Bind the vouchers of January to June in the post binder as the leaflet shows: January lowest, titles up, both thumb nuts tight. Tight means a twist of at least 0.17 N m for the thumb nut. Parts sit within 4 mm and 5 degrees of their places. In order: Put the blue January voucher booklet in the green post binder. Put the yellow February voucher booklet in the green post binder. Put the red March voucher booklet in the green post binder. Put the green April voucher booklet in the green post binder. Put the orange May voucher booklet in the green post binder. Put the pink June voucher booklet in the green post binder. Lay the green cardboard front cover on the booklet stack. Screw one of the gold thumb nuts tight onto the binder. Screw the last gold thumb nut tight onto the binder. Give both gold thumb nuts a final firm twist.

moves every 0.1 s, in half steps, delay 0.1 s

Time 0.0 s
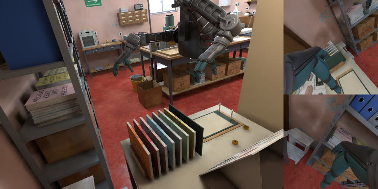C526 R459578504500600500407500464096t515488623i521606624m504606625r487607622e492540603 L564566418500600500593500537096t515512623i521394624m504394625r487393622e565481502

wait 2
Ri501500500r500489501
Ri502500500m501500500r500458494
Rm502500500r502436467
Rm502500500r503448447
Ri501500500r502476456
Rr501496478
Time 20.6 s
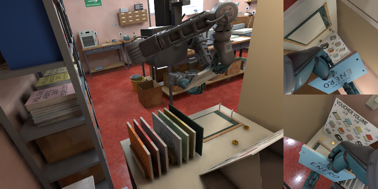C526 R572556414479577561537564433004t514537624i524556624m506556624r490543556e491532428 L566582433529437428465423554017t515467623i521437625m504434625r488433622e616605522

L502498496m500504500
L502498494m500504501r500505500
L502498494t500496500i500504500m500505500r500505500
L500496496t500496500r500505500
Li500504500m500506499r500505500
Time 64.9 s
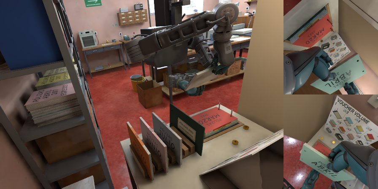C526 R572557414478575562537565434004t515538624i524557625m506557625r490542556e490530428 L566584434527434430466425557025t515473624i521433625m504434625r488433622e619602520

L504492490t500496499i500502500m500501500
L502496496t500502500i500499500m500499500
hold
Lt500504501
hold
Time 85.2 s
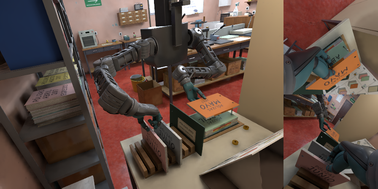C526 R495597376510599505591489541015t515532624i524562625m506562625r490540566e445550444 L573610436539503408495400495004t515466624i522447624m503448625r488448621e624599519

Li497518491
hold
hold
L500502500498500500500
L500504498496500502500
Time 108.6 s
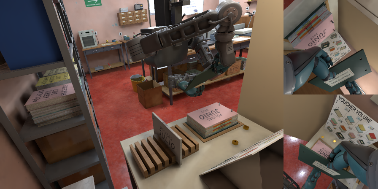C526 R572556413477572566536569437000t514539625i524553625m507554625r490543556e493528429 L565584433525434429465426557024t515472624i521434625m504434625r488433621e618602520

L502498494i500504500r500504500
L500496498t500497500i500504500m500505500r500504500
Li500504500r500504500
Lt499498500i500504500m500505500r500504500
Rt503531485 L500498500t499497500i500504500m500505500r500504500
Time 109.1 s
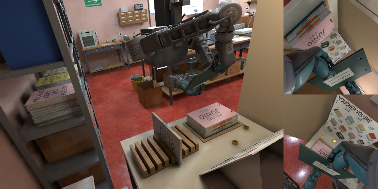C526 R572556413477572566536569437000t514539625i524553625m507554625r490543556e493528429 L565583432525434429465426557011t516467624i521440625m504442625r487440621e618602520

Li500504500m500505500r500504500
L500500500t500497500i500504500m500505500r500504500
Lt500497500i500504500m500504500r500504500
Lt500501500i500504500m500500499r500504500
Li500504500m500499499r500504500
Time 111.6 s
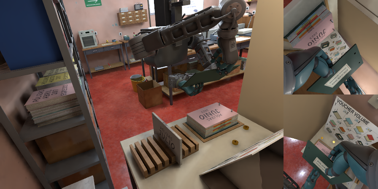C526 R573551409476572566536569438036t515521625i523572625m506572625r490540566e498524430 L565584433525434429465425557000t517462624i521447625m506450625r488452621e618603521

R514482470496480490500e524484506 L500522516514500510500
R514496472494470484500e516502500 L504522512520500514500
R514506476492462480500 L506522506524500518500
R514512478490458478500 L510522502528500522500
R514512478490456478500 L510522502530502522500e502504504
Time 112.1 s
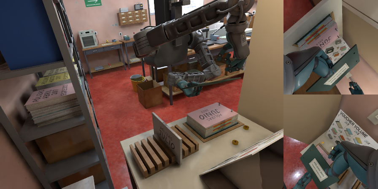C526 R577549401471578556559561446036t515521625i523572625m506572625r490540566e502524430 L566591436532450419475413543000t517462624i521448625m505450624r488453621e617606525

R514512478490456478500 L510520502530502522500e512490492
R514514480490456478500 L512520500528500522500e516484486
R512516478490456478500 L512520498528500520500e514484486
R512520478492456476500 L510524500528500520500e514486488
R512532480492456476500 L508526500522500516500t499466482r500500501e510494496
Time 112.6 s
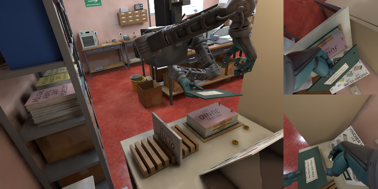C526 R580553395469588535586542471036t515521625i523572625m506572625r490540566e502528429 L569598436539481410493402518000t517462624i521448625m505450624r488453621e620603522

R512548480492456478500 L506530500514500510500
R510566480490456478500 L502530500508500506500
R512578478490456476500 L500530500r500502499
R510584478490456476500 L500524500
R512586478492456478500 L500516500
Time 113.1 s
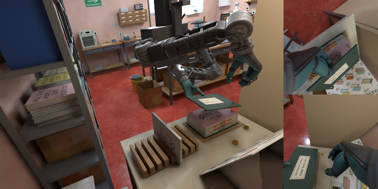C526 R584569389478596517598521506036t515521625i523572625m506572625r490540566e501540427 L570606436540493409501400508000t516462624i521448625m505450624r488453622e621605524

R512584478492456478500
R512584478490456478500 L502502498
R508580478490458478500
R508572480492462480500
R506554486494470484500
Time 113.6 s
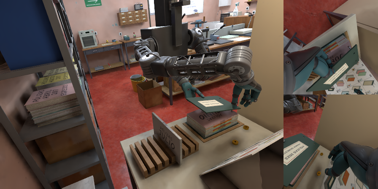C526 R587593382495600502589503545036t515521625i523572625m506572625r490540566e506552428 L570608436540493409501400508000t516462624i521448625m505450624r488453621e621605524

R506536492496480490500 Lt498466482i499520490
R502516494
R500506498
R500500500498500500500
R500500500
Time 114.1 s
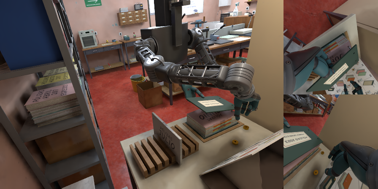C526 R588598381500600500585500553036t515521625i523572625m506572625r490540566e509554429 L570607436540493409501400508000t516462624i520448625m505450624r488453621e621605524

hold
hold
L500502500
L500504500500500498500
L500510500500500496500
L500512500500500494500
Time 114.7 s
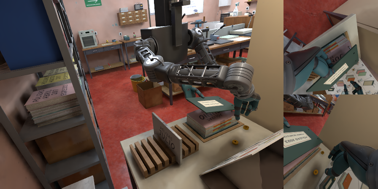C526 R588598381500600500585500553036t515521625i523572625m506572625r490540566e509554429 L570608436540493409500400508000t516462624i520448625m505450624r488453621e621605524

L500516500502500492500t497466482
L500516500502500492500
R500502500 L500516500502500494500
R500508500 L500516500502500496500
R500516500 L500516500
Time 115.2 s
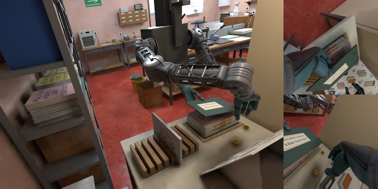C526 R588598381500600500585500553036t515521625i523572625m506572625r490540566e509554429 L570612436539492408494400506000t516462624i520448625m505450624r488453621e620605524

R500522500 L500514500500500498500
R500528500 L500512500500500500500
R500530500e502506500 L500510498498500504500
R500532500 L502506498498500510500
R500530500 L502504500498500516500
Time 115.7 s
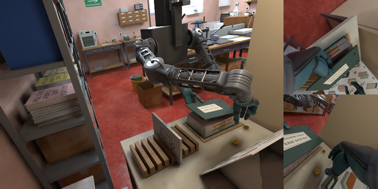C526 R588604381500600500585500553036t515521625i523572625m506572625r490540566e509556429 L570616436540492408495400506000t515462624i520448625m505450624r487452622e621606526

R500532500 L500500500496500518500
R500530500 L500498500496502520500
R498530500 L500498498500502520500
R498530500 L500500500506502516500
R498530500 L500502500514502512500t497466482i499518491r501505498
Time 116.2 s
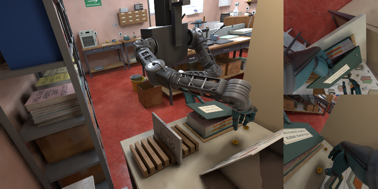C526 R588613381500600500585500553036t515521625i523572625m506572625r490540566e510560430 L570616436540500408513401506000t514463624i520449624m505449625r487450622e622608529

R500532500 L500502500520502510500
R500530500 L500502498526500508500
R500530500 L500502498528502506500t498466482i498516492m500512493r502507497
R500530500 L500502498530502506500e492484476
R502532502 L500502500530502506500e500474466
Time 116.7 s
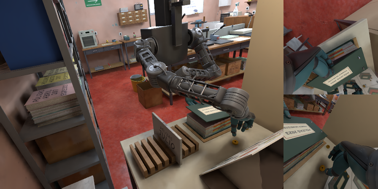C526 R587621381500600500585500553036t515521625i523572625m506572625r490540566e511564431 L570618436538520410519403486000t513462624i520448625m503449625r487449623e620606525

R500528500 L498502498530502506500i500518491r502509496e504468464
R498526498 L498502498526500506500e504468466
R498518500 L498502498520500504500i500519490m504514492r502510495e506474474
R500512502 L498502500512500502500
R500506500 L498502500506500502500t501467483e504490492
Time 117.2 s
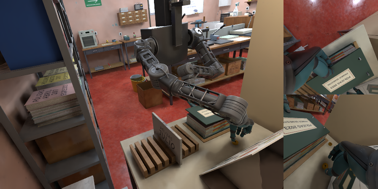C526 R588627381500600500585500553036t515521625i523572625m506572625r490540566e513566432 L570619436536541416522409465000t512462623i521448625m502448625r487448624e621599518

R500502500 Li498517491
R500500500
Lt501467483i498516492
hold
hold
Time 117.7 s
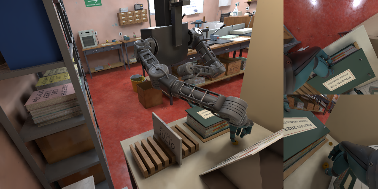C526 R588627381500600500585501553036t515521625i523572625m506572625r490540566e513566432 L570619436536542417523410464000t512462624i519448625m502448626r487447624e621598517

R500502500 L500500498502500502500t500482493i502510496m502508496r501506497
R498506500 L498498498504500502500t501500500i504501500m501500500r501500500e508488492
R498510500 L500494498506502504500t501502500i503498500m500498500r500498500e512482488
R500510500 L502492498506502504500t500504500i501496500m499496500r500496500e512480488
R500512500 L502490498508500504500t500509500i501488500m499487500r500486498e508480488
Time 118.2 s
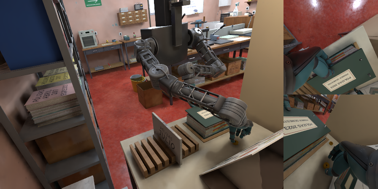C526 R587629381500600500585501553036t515521625i523572625m506572625r490540566e513567432 L570618436535545418524411461004t513465624i521447625m503446626r487444624e623595515

R500516500 L502488498510500504500t502521500i501479500m500481499r500478498e506480486
R498516500 L502488500512502506500t502515500m502486498r501481497e506482486
R500514500 L500490502512502506500t502508500i500490500m502488499e506482488
R500514500 L500494506512500506500i500494501m502490500r501499499e506482490
R500514502 L498496508510500504500i499496501r500502500
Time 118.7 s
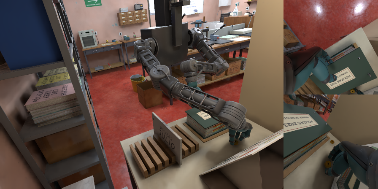C526 R587633381500600500585501553036t515521625i523572625m506572625r490540566e515568433 L570616436532555423528416453040t514482624i521427625m504426625r488422621e625590512

R500510500 L496498512m500499500e508488494
R500508500 L492498516m500503500e514486496
R500506500 L490494522496500500500i500501500e518482496
R500504500 L488488530494500498500e520478494
R500502500 L488486534492500496500e522470490
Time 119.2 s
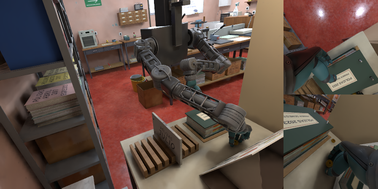C526 R587635381500600500585501553036t515521625i523572625m506572625r490540566e516568434 L568615440532556423529417451042t515481624i521424625m504425625r487425621e628586511

L488482532492500496500i500501500e518468488
L490486524494498498500e510480492
L494492516496498498500
L496496508
hold
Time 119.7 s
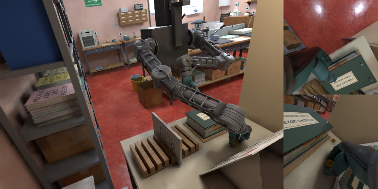C526 R587635381500600499585501553036t515521625i523572625m506572625r490540566e516568434 L566611446534551421526414457041t515481624i521426625m504425625r487425621e631582509

hold
Rm501500500
Rt500506500i500496501m500494500
Rt500512500i500490501m500488500 L498498504e504492498
Rt500513500i500489500m500488500 L498496510500502500500e508484496
Rt500504500i500494500m500498500 L500498520498506498500e520478498
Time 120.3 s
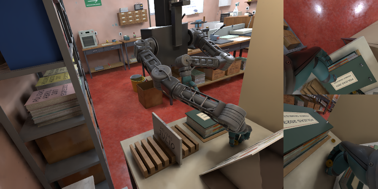C526 R587635381500600500585501553022t515528625i524567626m506564626r490540566e517568434 L566610447534551421527414457041t515481624i521426625m504425625r487425621e631580508

Rt501507497i499497498m500498498r500500499 L504504530496510498500e526486506
Rt501513496i499495498m499495497r500500497 L510512534492514496500
Rt502517494i499492497m499492496 L518520536490518494500
Rt501509497i499494498m500495498r500500497 L522526538488522494500
R500500500t501510497i499493498m500495498r500500497 L524528538488522494500
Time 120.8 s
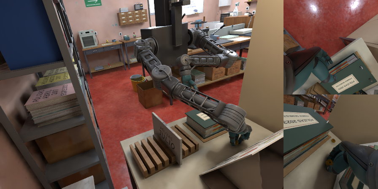C526 R587635381500600500585500553016t515532624i524565625m506562624r490540563e517568434 L569614456524543413517410460041t515481624i521426625m504425625r487425621e641579513

R500492500t500508498i499494499m500496499 L524528538488522494500
R500480500r500500497 L522528536486522494500
R500456500r500501497 L522528534486522494500e546512548
R498434500 L524528534488522496500e544512552
R498416500 L522528534490522496500e542506550
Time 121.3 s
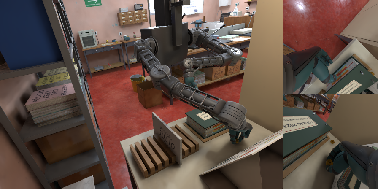C526 R587629381500600500585501553017t515531624i524564626m506562625r490541558e512566432 L574620464509532406506405468041t515481624i521426625m504425625r487425621e653580525

R500410502i499495498r500501498e474462484 L520524530490520494500
R504418518e466468486 L514516522492514496500
R508436540e456478488 L508510514494508498500
R510464568 L504506508
R514482588
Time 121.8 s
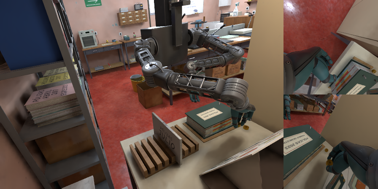C526 R588609387500600499585501553017t514531624i524564625m506562625r490542556e501559429 L577624470497525403499403475041t515481624i521426625m504425625r487425621e659580532

R516494602t502510497r500501499
R518498606t502512496i499494498
R518500606t502514496i499493498m500495498
R518500606i498492498m500494498
R518498604t501514495i498491497m500493497e484498500
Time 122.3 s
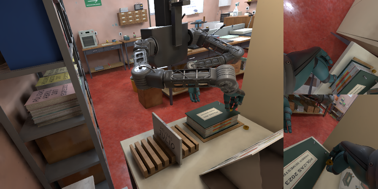C526 R593608416499600499585501553016t515532624i524564625m506562625r490543555e491562429 L577624470497525403499403475041t515481624i521426625m504425625r487425621e659580532

R516502598
R514506580
R510512558t501512496i499492498m501495498
R506512532t501510498i499494499m501496499
R502512512
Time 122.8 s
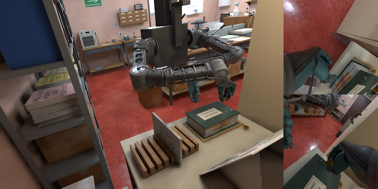C526 R597610435499600500585501553016t515532624i524564625m506562625r490543555e490563429 L577624470497525403499403475041t515481624i521426625m504425625r487425621e659580532

hold
hold
hold
R498500502
R498502504
R496506508
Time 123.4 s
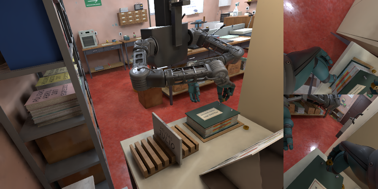C526 R597611435500600500585500553017t515532624i524564625m507562625r490543555e489564430 L577624470497525403499403475041t515481624i521426625m504425625r487425621e659580532

R494508512
R492508512
R492508510
R494510508
R496510506
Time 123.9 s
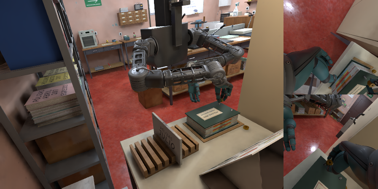C526 R595613438500600500585501553017t515532624i524564625m507562625r490543555e487565430 L577624470497525403499403475041t515481624i521426625m504425625r487425621e659580532

R500510504
R500510502
R500512500
R500510500
R500508500
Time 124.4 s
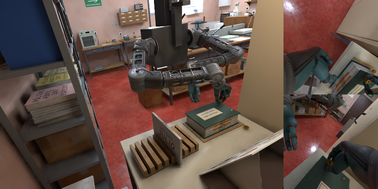C526 R595616438500600500585500553017t515532624i524564625m507562625r490543555e487566430 L577624470497525403499403475041t515481624i521426625m504425625r487425621e659580532

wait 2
R500500500
Rt502511497
hold
R500500500500504500500
R500500500500520500500
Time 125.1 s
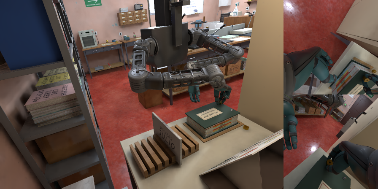C526 R595617438499600500586501551017t515531624i524564625m507562625r490543555e487566430 L577624470497525403499403475041t515481624i521426625m504425625r487425621e659580532

R500500500500538500500
R498500500500560500500
R498500500500574500500
R498500500500582498500i499493498m499495498
R500498500500586498500t503513496i499492498m499494498
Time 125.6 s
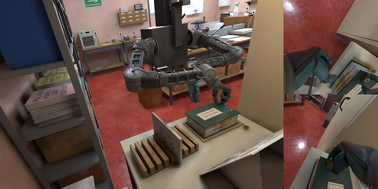C526 R594617439499600500600501501017t515531624i524564626m506562625r490543555e481565431 L577624470497525403499403475041t515481624i521426625m504425625r487425621e659580532

R500498500500588500500t503515495i498491497m499493497
R500500500500594500500t503515495m500493497
R500498500500602500500t502515495
R500498500500608498500
R502498500498610498500
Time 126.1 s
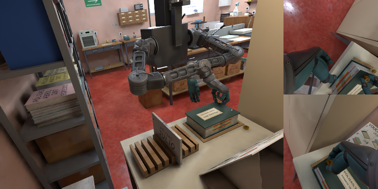C526 R594617439500600501565501424016t516532624i524564625m506561625r490543555e490572432 L577624470497525403499403475041t515481624i521426625m504425625r487425621e659580532

R502498500500610500500e600532516
R502498498500606502500 L500500498500502500500
R502498500500592502500e588504514 L500500498
R502498500500578502500e576446492
R502498500500568502500e568402480
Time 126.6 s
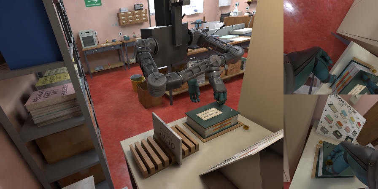C526 R594617439501600501484501401016t515532624i524564625m506561625r490543555e512574435 L577624470497525403499403475041t515481624i521426625m504425625r487425621e660580532

R500498498500548502500e550420488
R500498498500522502500
hold
hold
R502498498500496500500t502514496i499492498m500495498e500484496
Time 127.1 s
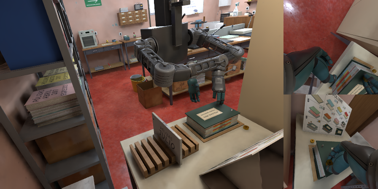C526 R594617439500600500463500407016t515532624i524564625m506561625r490543555e519564433 L577624470497525403499403475041t515481624i521426625m504425625r487425621e660580532

R502500498500486500500t501507498i499497499m500498499e494476492
R502498496500446500500t500499500i500501500m500501500
R502498498500404500500t500497500i500503500m500503500e426460474
R500498498500380500500t500496500i500505500m500504500
R498498500500376502500t500494500i500506500m500507500r500499503e390462480
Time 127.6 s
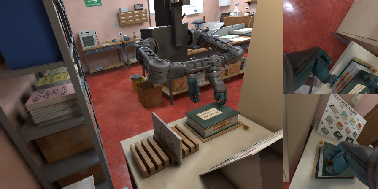C526 R595616439500600500521500402023t515528624i524566625m506564625r490543555e506556429 L577624470497525403499403475041t515481624i521426625m504425625r487425621e660579532

R498498502500378502500t500494500i500504500m500507500r500497506
R498498502502382500500t500496500m501504500r500498508e400470496
R498498500502394498500r500498506
R498500498502410498500r500500505
R500502500502418500500
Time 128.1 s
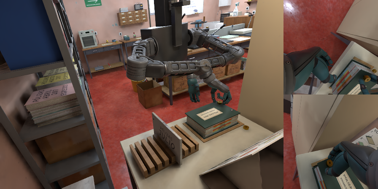C526 R594616439499600499593501463033t515523624i524570625m507570625r490540564e485549428 L577624470497525403499403475041t515481624i521426625m504425625r487425621e660580532

R500502500502424500500
R500500498502428500500t500501500
R500500498502430500500
R502498498500430498500
R502500500500426498500e518552502
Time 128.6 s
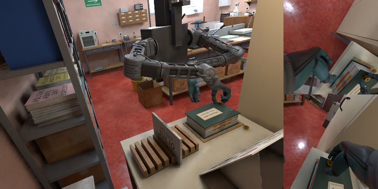C526 R594616439499600499596501528032t515523624i524570625m507570625r490541566e485548428 L577624470497525403499403475041t515481624i521426625m504425625r487425621e660580532

R502500500502420500500e530580506
R500502500502412502500e552578508
R500504500500398500500
R502504498500384500500
R502502498500376500500
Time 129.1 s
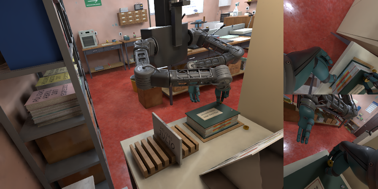C526 R594617439500600500542500591032t515523624i524570625m507570625r490541566e501563429 L577624470497525403499403475041t515481624i521426625m504425625r487425621e660580532

R502500500498390500500e608478512
R502500500498436502500
R500498498498478502500
hold
hold
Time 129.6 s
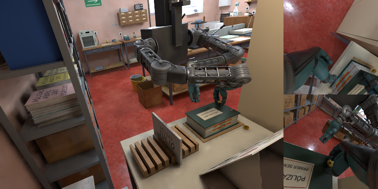C526 R595616439500600501492499600032t515523624i524570625m507570625r490541566e515560431 L577624470497525403499403475041t515481624i521426625m504425625r487425621e660580532

Rt500508500i500492500m500493500
R502502500498502500500t500511500i500488500m500489500
R500502500498506500500t500508500i500491500m500492500
R500500500500508500500t500504499i500499499m499499499
R500500500500512500500t501512496i499497498m499497498r500500497
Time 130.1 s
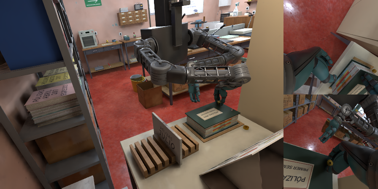C526 R595616439500600500496500600019t515529625i524563626m507564625r490541566e514560431 L577624470497525403499403475041t515481624i521426625m504425625r487425621e660580532

R500502500500522500500t502519493i498494497m499493496
R498500500500560500500i498493498m500492497r500500497
R498500502500598500500t502518494i498491497m500490496r500500497e406500486
R498500502500614500500t502517495m500491497
R498500502500614498500r500500497
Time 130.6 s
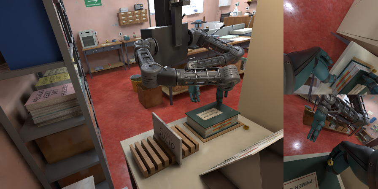C526 R595617439499600499554501584016t514532624i523563625m506564624r490541561e498561429 L577624470497525403499403475041t515481624i521426625m504425625r487425621e660580532

R498500502500602498500r500501497e418480498
R498500502500588498500
R500500500500580498500t503517494i499492498r500501497
R498500502500578498500
R498498502500576498500e478502504
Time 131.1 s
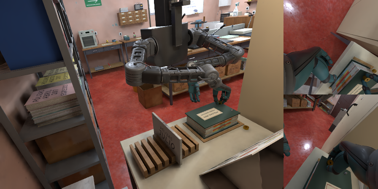C526 R594617439499600500598501518016t514532624i524563625m506564625r490542557e483556429 L577624470497525403499403475041t515481624i521426625m504425625r487425621e660580532

R500500502500574500500m500490496r500501499
R500500502500578500500
R500500502500586500500
R500500502500592500500
R500500502498602500500e562522498
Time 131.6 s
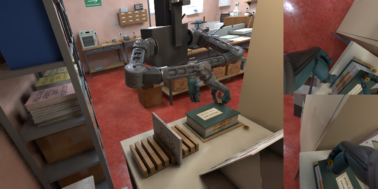C526 R594617439500600501585501448016t514532624i524563625m507564625r490543556e485561429 L577624470497525403499403475041t515481624i521426625m504425625r487425621e660580532

R500498500498612500500
R500498500500620502500
R500498500500622502500e614536518
R500500500500622502500e618508520
R500500500498618502500e608474516
